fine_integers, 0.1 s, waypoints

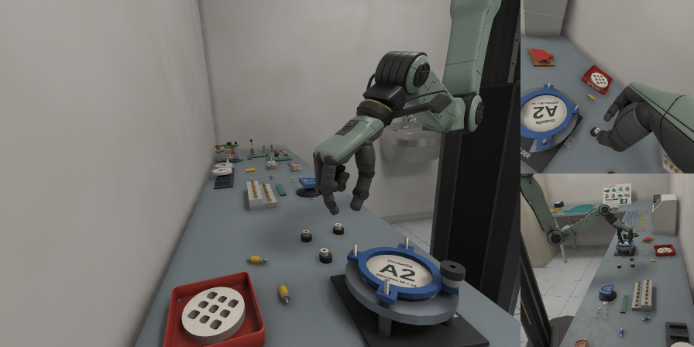R 591 41 130, 0 1 -100, 95 -31 0, 12, tips 20 35 149, 21 79 150, 8 52 90, -13 48 80. Camera 929 355 317, -44 -86 -25, -88 48 -8
59106,4121,13027,-25336,-18469,-28,1193,1953,3450,14886,2052,7858,15010,804,5248,8986,-1350,4848,8022

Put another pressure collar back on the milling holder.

59120,-1672,12706,-22611,-21839,-35,1158,1943,3512,14837,2023,7834,15000,799,5257,9006,-1327,4850,7984
